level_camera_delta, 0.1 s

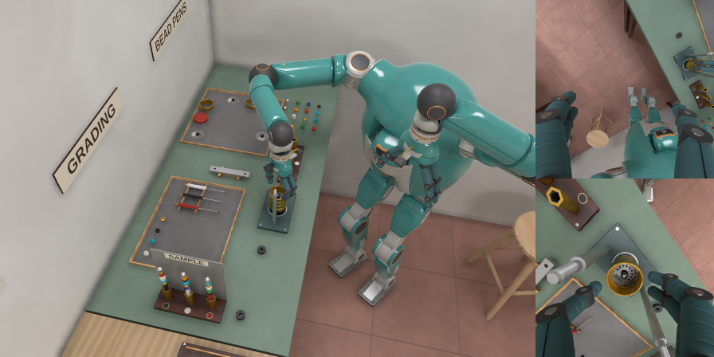R 52 1095 921, 0 100 0, 63 0 -77, 63, tips 0 -41 145, 12 39 146, -12 40 146. L 335 777 679, 0 100 0, -65 0 76, 126, tips 0 75 145, 12 -74 147, -12 -74 147. Base. Camera 1222, 1 75 66, 100 -2 0

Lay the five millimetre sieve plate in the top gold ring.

R500497500500500500501t500500500i500500500 L500500500
